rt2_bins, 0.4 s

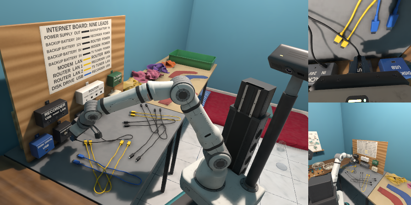R 569 -465 816, 23 -48 -84, 90 44 0, 11. Base. Camera 833 341 1457, -61 -64 -47, -76 64 10

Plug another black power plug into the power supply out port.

0 130 124 130 128 128 128 255 128 128 128
